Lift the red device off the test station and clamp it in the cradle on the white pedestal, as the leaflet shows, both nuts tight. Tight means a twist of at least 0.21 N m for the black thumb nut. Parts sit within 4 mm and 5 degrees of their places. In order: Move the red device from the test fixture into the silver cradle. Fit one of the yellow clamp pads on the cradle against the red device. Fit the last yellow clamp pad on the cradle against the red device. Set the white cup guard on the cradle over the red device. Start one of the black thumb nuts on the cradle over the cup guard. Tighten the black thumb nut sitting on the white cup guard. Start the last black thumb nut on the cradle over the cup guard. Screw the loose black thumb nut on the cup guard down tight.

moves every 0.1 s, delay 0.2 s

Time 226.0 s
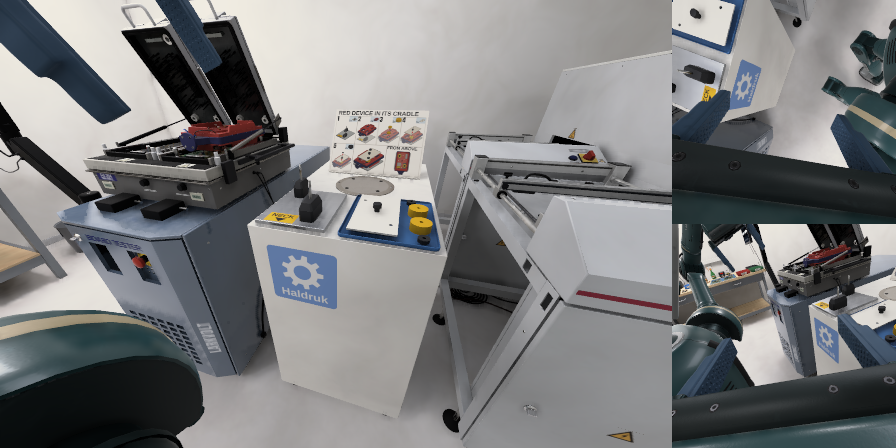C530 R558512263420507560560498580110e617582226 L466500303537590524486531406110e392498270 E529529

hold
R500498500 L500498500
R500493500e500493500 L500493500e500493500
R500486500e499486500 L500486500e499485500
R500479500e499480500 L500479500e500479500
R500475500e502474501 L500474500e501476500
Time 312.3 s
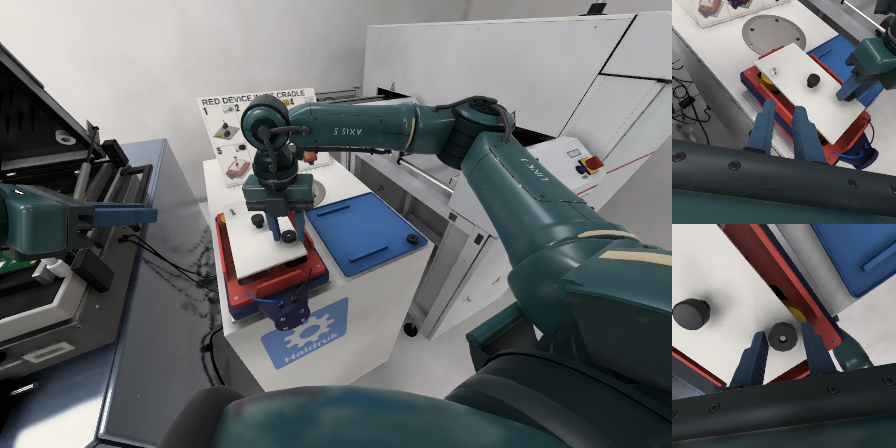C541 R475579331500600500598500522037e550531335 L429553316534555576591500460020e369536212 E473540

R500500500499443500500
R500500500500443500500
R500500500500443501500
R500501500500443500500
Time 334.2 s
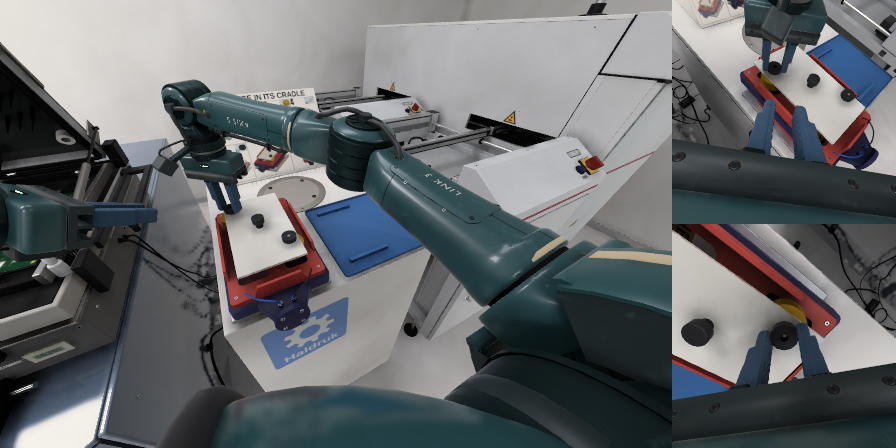C541 R438577353499600500409499542028e507533324 L429553316534555576591500460020e369536212 E473540

R501501500500557500500
R501501500500557500500
R501501500500557499500
R501501500500557499500
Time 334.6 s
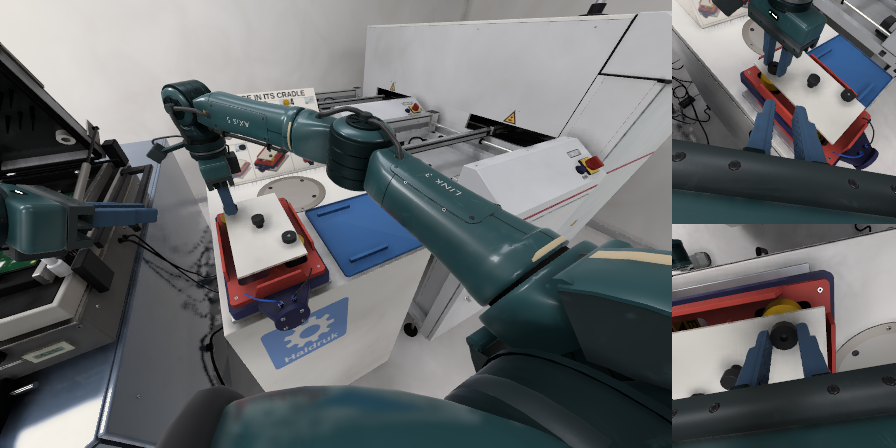C541 R438577353499600500460500591028e507532324 L429553316534555576591500460020e369536212 E473540

R501501499500557499500
R501501499500557499500
R501501499500556499500
R501501499500556499500
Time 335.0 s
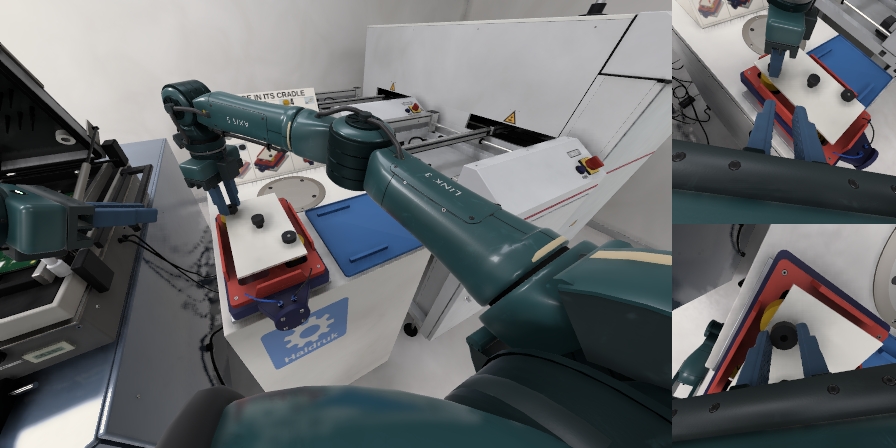C541 R438577353499600500549500587028e507532324 L429553316534555576591500460020e369536212 E473540

R501500499500557499500
R501500499500557499500
R501500499500557499500
R501500499500556499500
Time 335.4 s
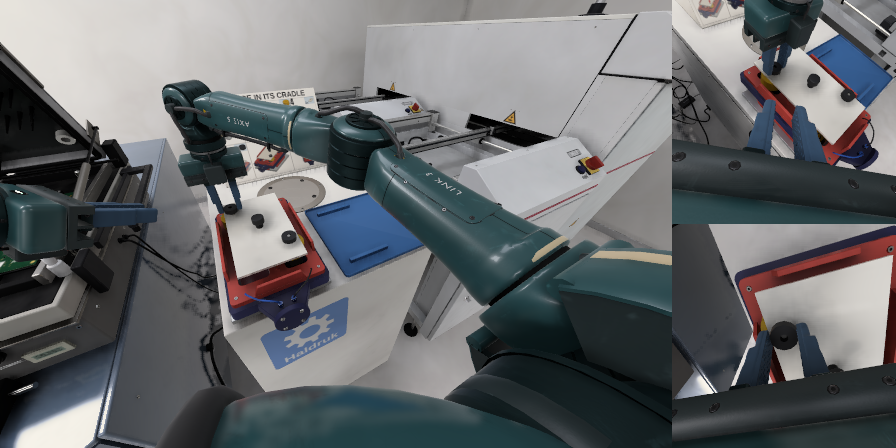C541 R438577353499600500597501523028e507532324 L429553316534555576591500460020e369536212 E473540

R501500499500556499500
R501500499500557499500
R500500499500557499500
R500500499500556499500
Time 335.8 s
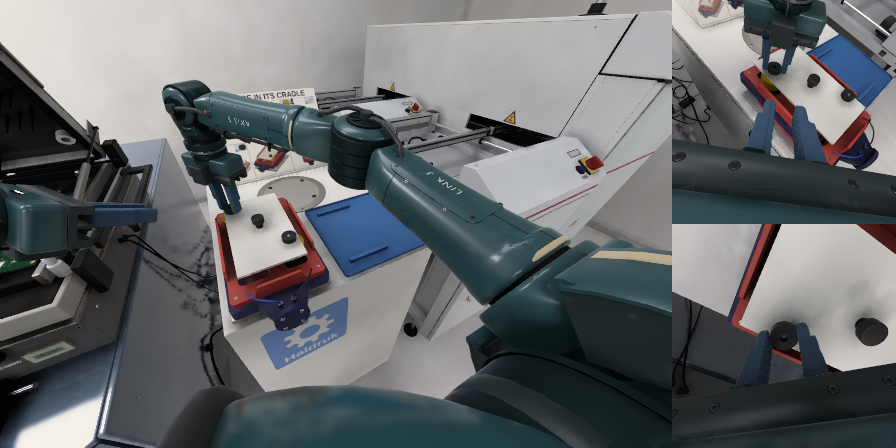C541 R438577353499600500583501445028e508532324 L429553316534555576591500460020e369536212 E473540

R500500499500556499500
R500500499500557500500
R500500499500553500500
R500500499500534500500
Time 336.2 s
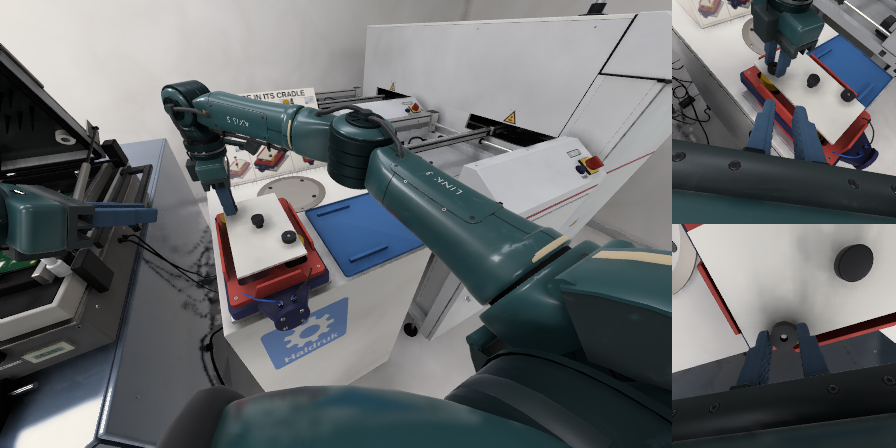C541 R438577353500600501516501401028e507532324 L429553316534555576591500460020e369536212 E473540

hold
hold
hold
R500500499499477500510
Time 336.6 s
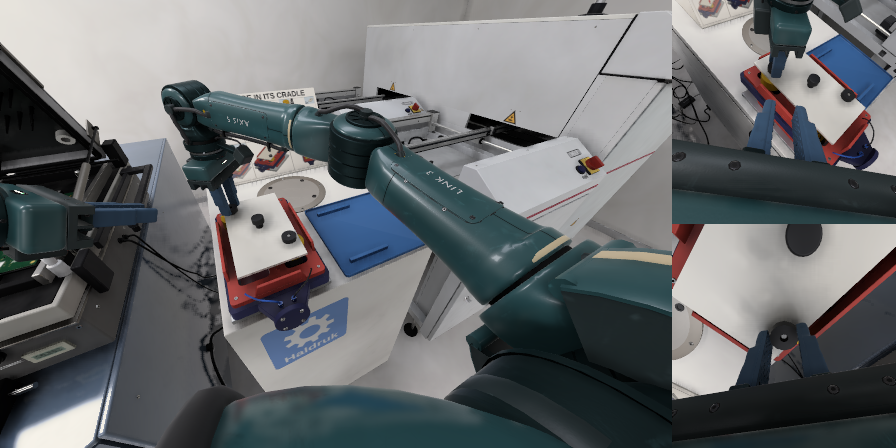C541 R438577353500600501486501401028e507531324 L429553316534555576591500460020e369536212 E473540

R500500499499454500509
R500501499500443500500
R500501501500442500500
R500501501500442500500
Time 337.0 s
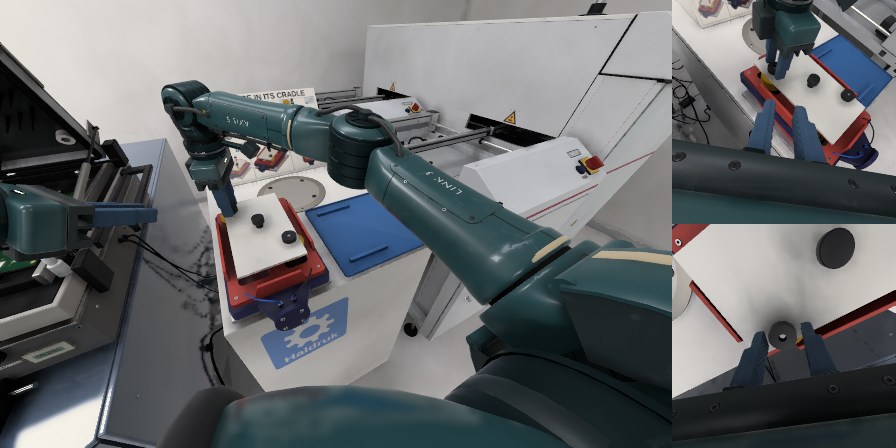C541 R438577352500600500538500407037e507532324 L429553317534555576591500460020e369536213 E473540

R500500500500443500500
R500500500500443500500
R500500500499443500500
R500501500499443500500
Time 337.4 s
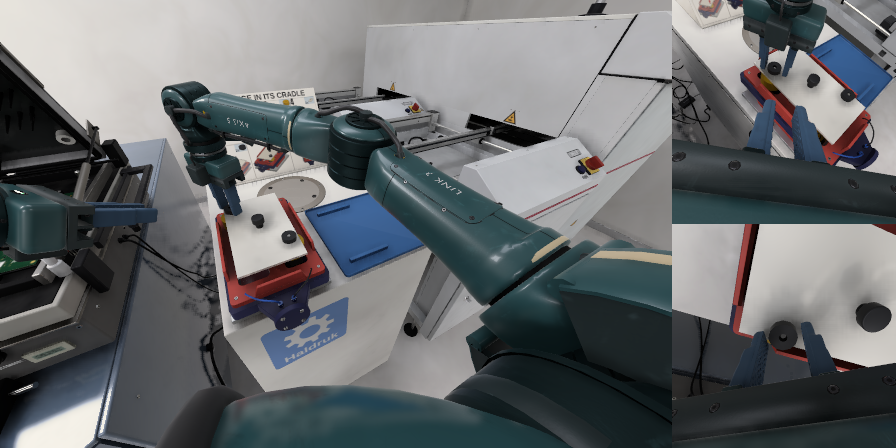C541 R438578353500600500594500466037e507532324 L429553316534555576591500460020e369536212 E473540

R500501500500443500500
R500500500500443500500
R500500500500443500500
R499500500500443500500
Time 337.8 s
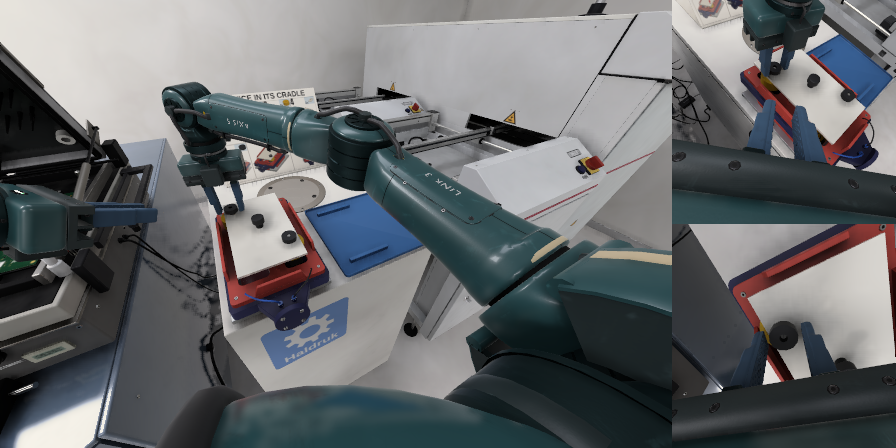C541 R438578353500600500588500547037e507532324 L429553316534555576591500460020e369536212 E473540

R499501500500443501500
R500501500499443500500
R500500500499443500500
R500500500500443500500
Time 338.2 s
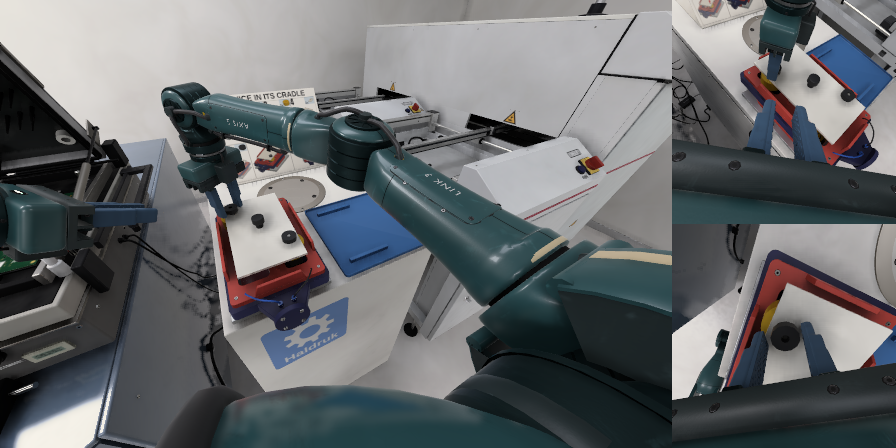C541 R438578353500600500525500597037e507533324 L429553316534555576591500460020e369536212 E473540

R500500500500443500500
R500501500500443500500
R500501500499443500500
R500501500499442500500
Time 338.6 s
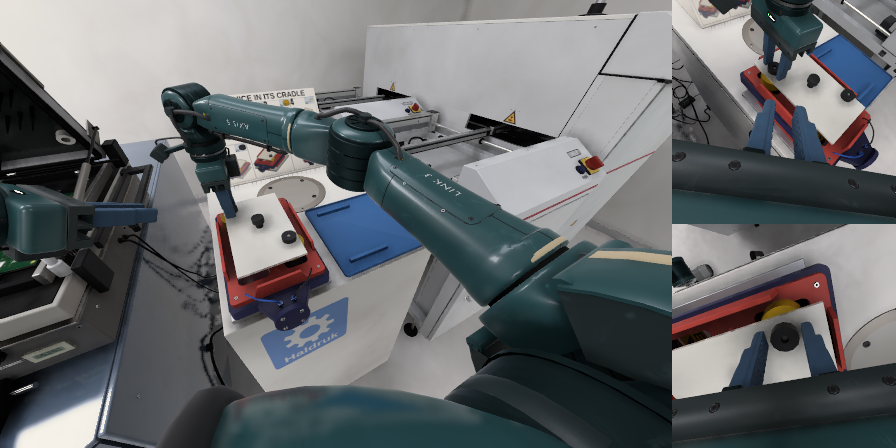C541 R438578352500600501445500584037e507533324 L429553316534555576591500460020e369536212 E473540

R500500500499443500500
R500500500500443500500
R500501500500443500500
R500501500500443500500
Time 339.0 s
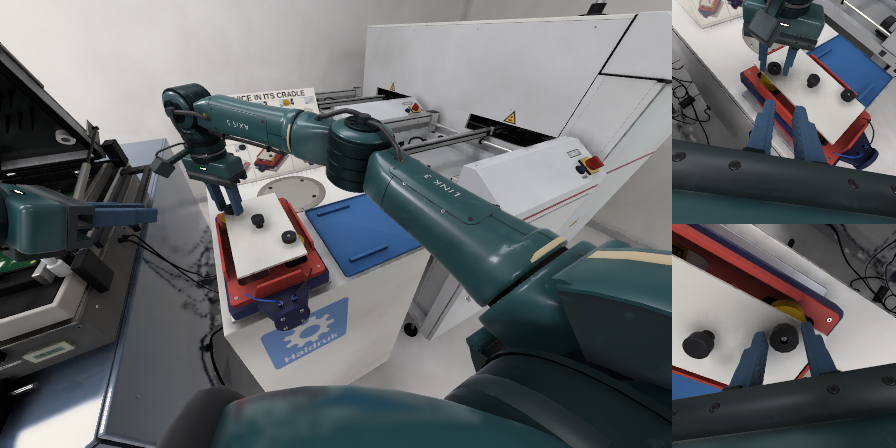C541 R438578353500600500401500516037e507533324 L429553316534555576591500460020e369536212 E473540

R500501500499443500500
R500500500499443500500
R499500500500446500500
R499500500500466500500
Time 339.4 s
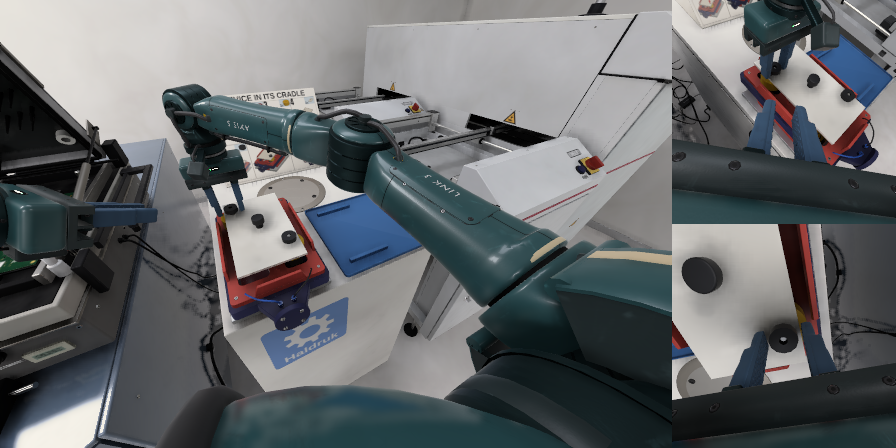C541 R438579353500600500422500438037e507533324 L429553316534555576591500460020e369536212 E473540

R500500500500487500500
hold
hold
R500500500500523500463
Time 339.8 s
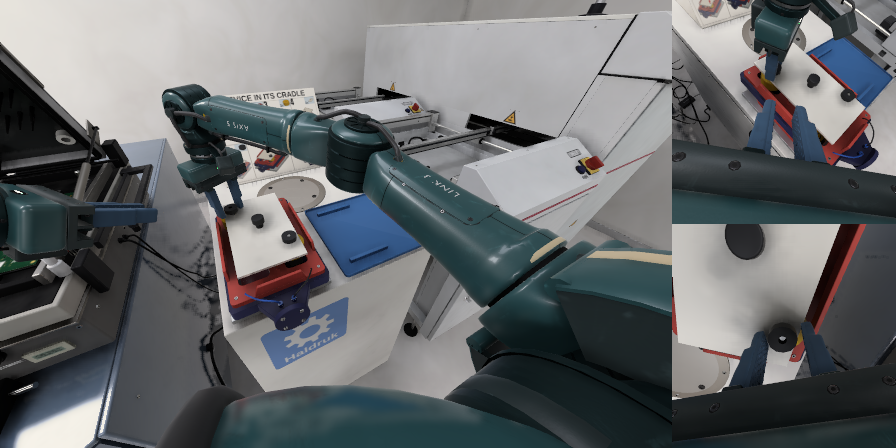C541 R438579353500600500444500417037e507533324 L429553316534555576591500460020e369536212 E473540

R500500500500546500500
R500500500500557500500
R499500499500557500500
R499500499500557500500
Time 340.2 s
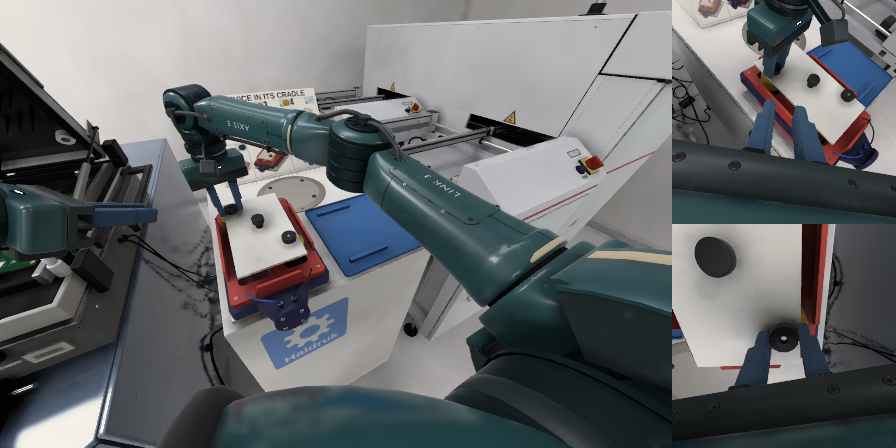C541 R438579353500600500410500456029e507533324 L429553316534555576591500460020e369536212 E473540

R499500499500557500500
R499500499501557500500
R499500499501557500500
R499500499500557500500
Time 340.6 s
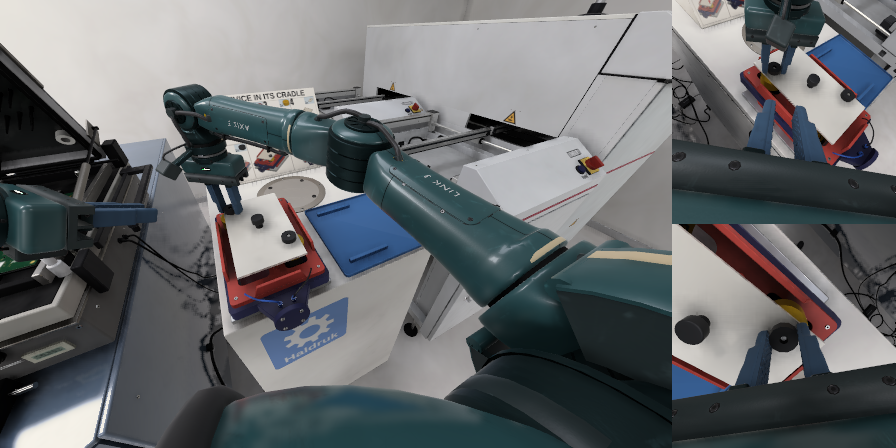C541 R438579353500600500404500527029e507533324 L429553316534555576591500460020e369536212 E473540

R499500499500558500500
R499500499500557500500
R499500499500557500500
R499500499501557500500
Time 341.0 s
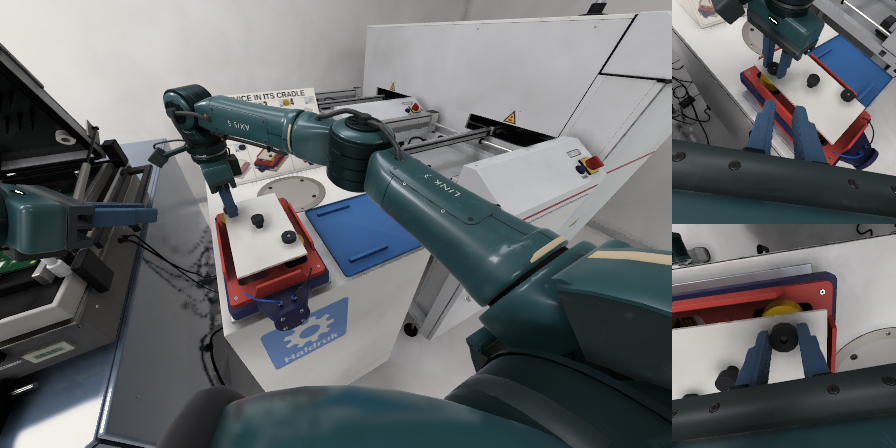C541 R438579353500600500465500594029e507533324 L429553316534555576591500460020e369536212 E473540

R499500499500557500500
R499500499500557500500
R499500499501557499500
R499500499500557499500
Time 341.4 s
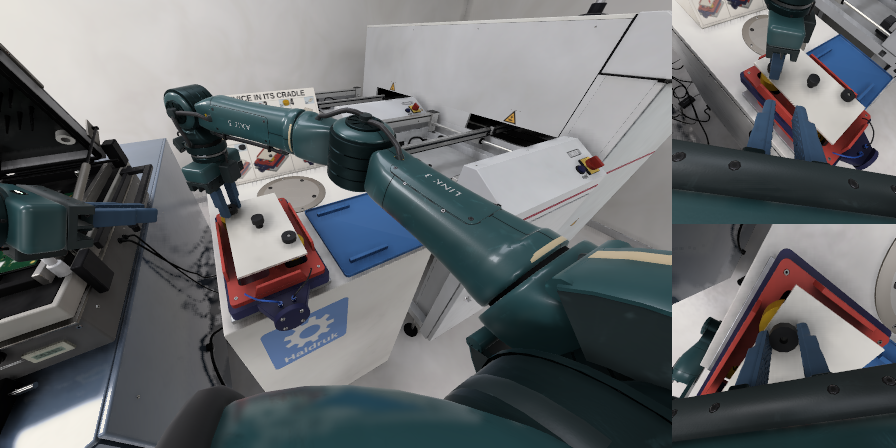C541 R438579353500600500546500589029e507533324 L429553316534555576591500460020e369536212 E473540

R499500499501557500500
R499500499501557500500
R499500499500558499500
R499500499500557499500
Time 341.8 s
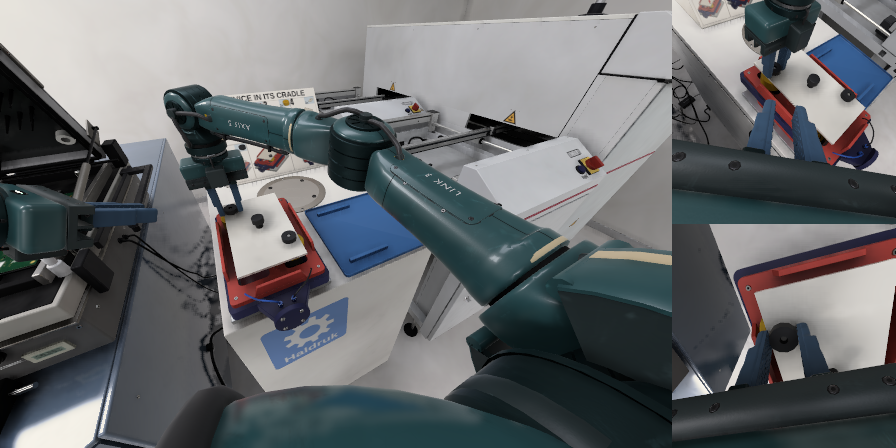C541 R438579353499600500597501526029e507533324 L429553316534555576591500460020e369536212 E473540

R499499499500557499500
R499499499500557499500
R499499499500557499500
R499499499500557499500
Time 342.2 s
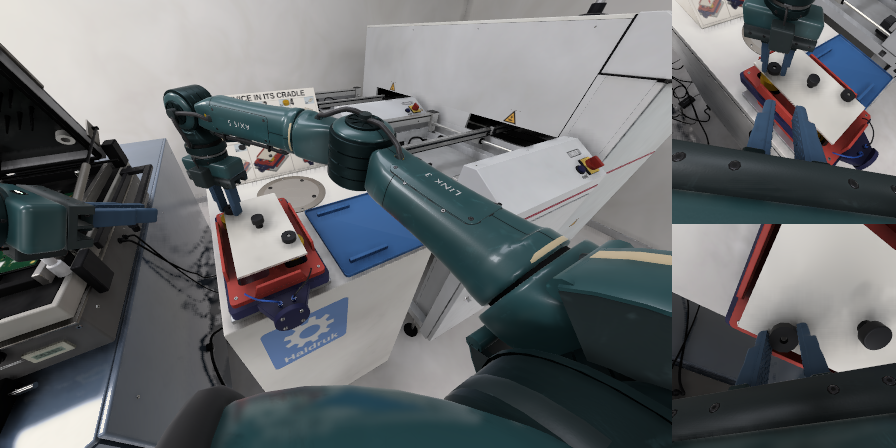C541 R438579353499600500584501446029e507532324 L429553316534555576591500460020e369536212 E473540

R499499499500558499500
R500499499500557500500
R500499499500553500500
R500499499500534500500
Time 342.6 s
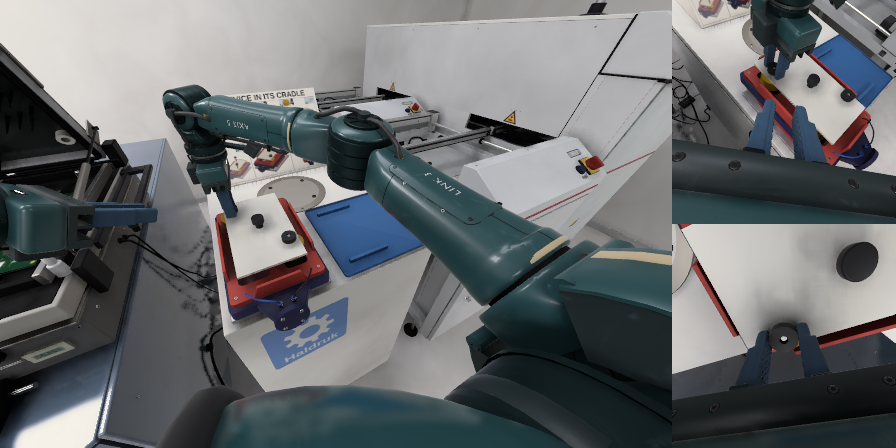C541 R438579353500600500517500401029e507532324 L429553316534555576591500460020e369536212 E473540

hold
R499499499500502500500
hold
hold
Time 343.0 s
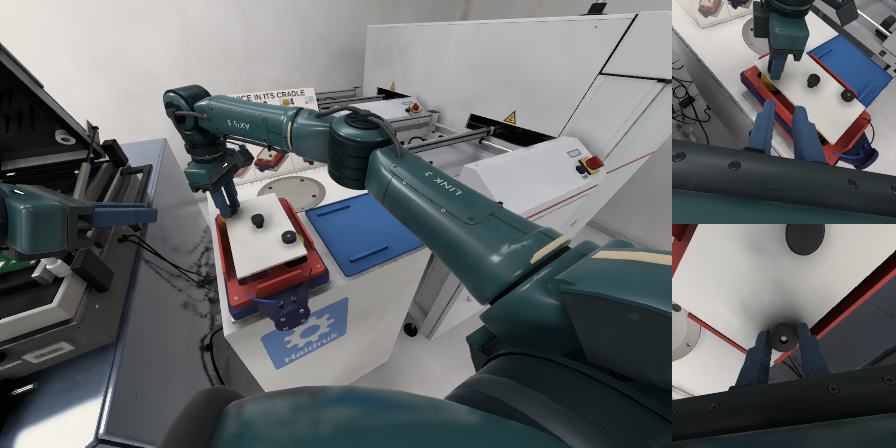C541 R438579353500600500486500401029e507532324 L429553316534555576591500460020e369536212 E473540

R500499499500477500510
R500499499500453500508
R500500500500443500500
R500500501500443500500
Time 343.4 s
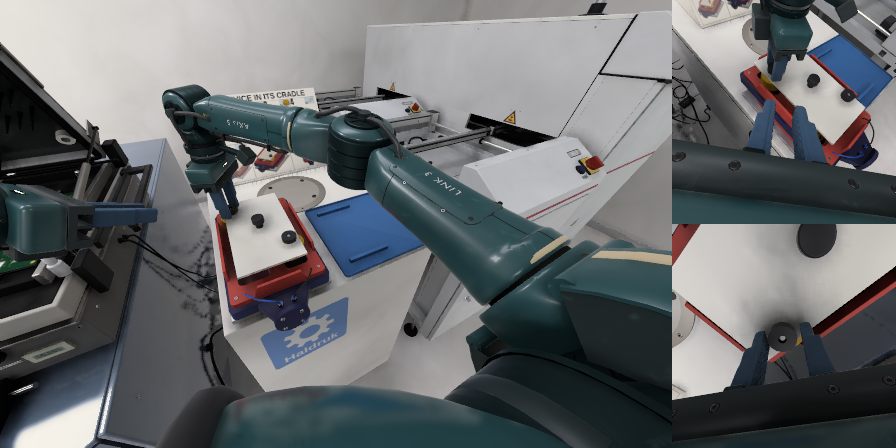C541 R438579352500600500518500402037e507532324 L429553317534555576591500460020e369536213 E473540

R500500501500443500500
R500500500500443500500
R500500500500443500500
R500500500500443500500
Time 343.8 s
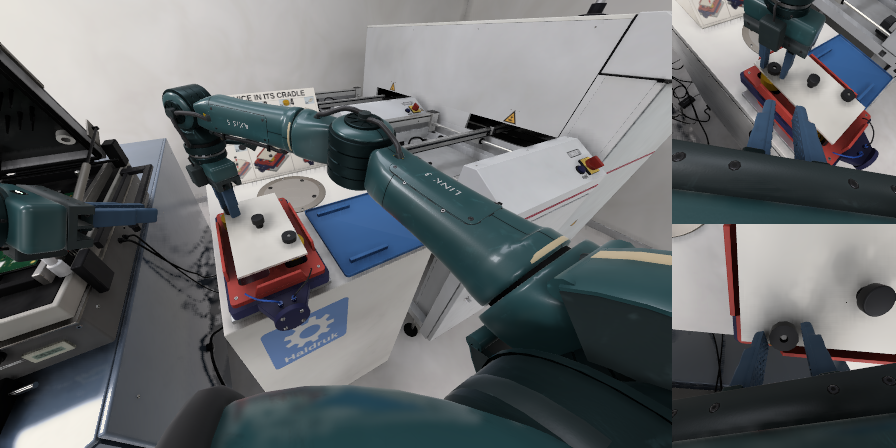C541 R438579353500600500585500447037e507532324 L429553316534555576591500460020e369536212 E473540

R500500500499443500500
R500500500499443500500
R500500500500443500500
R500500500500442500500
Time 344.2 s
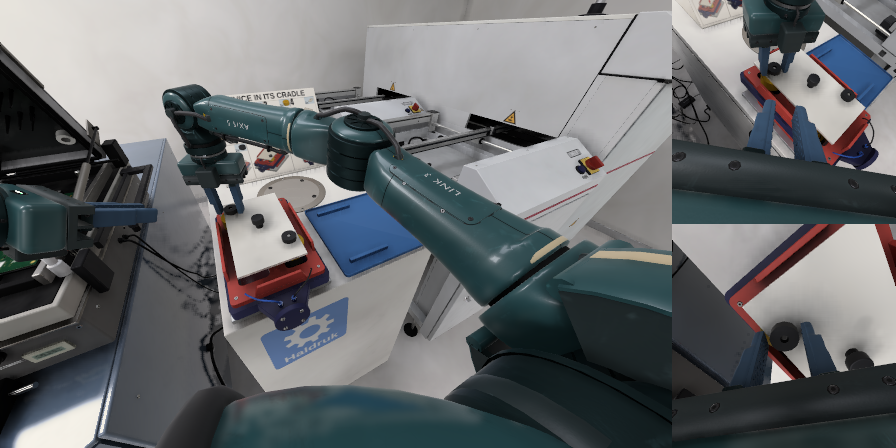C541 R438579353500600500596500527037e507532323 L429553316534555576591500460020e369536212 E473540

R500500500500443500500
R500500500500443500500
R500500500500443500500
R500500500499443500500
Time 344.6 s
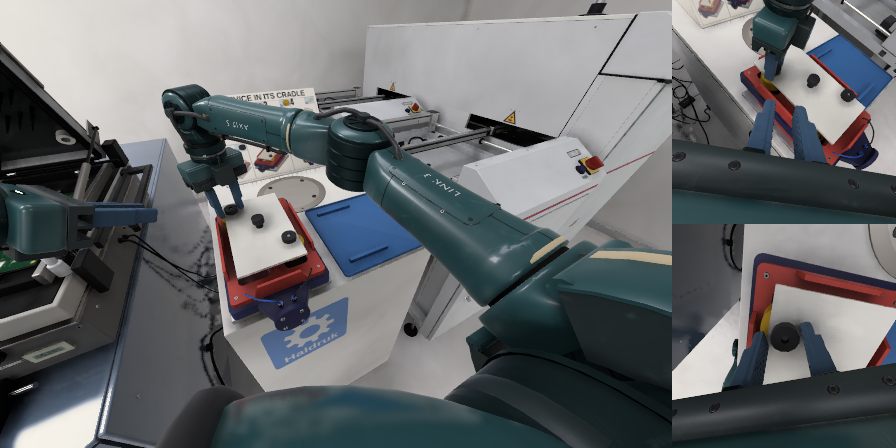C541 R438579352500600500544500590037e507533324 L429553316534555576591500460020e369536212 E473540

R500500500499443500500
R500500500499443500500
R500500500500442501500
R500500500500443501500
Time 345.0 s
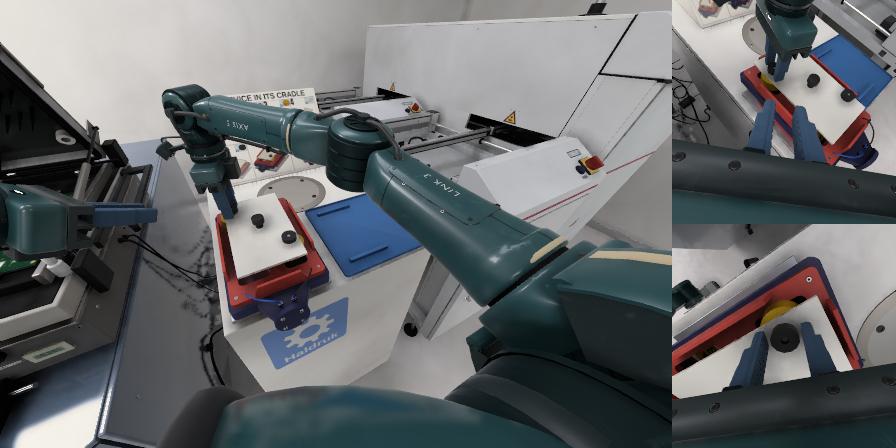C541 R438579353500600500464500593037e507533323 L429553316534555576591500460020e369536212 E473540

R500500500500443500500
R500500500500443500500
R500500500499443500500
R500500501499443500500
